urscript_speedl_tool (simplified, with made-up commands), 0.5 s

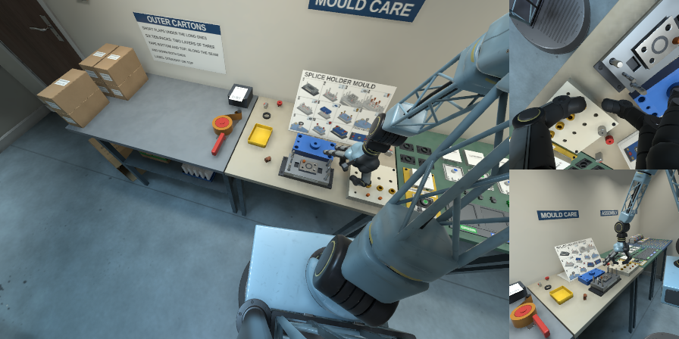R 389 708 406, -1 100 4, -42 -4 91, 24, tips 0 -25 158, 30 125 157, 0 22 160, -30 125 157. Base. Camera 788, 0 86 52, 100 0 0

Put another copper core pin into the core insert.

speedl(in_tool([-0.110, -0.166, 0.060, 0.00, 0.01, -0.23]), a=5)
rq_move(215)
set_thumb([0.000, 0.000, 0.000])
set_index([0.000, 0.000, 0.000])
set_middle([0.000, 0.000, 0.000])
set_ring([0.000, 0.000, 0.000])
set_base([0.000, 0.000, 0.000])
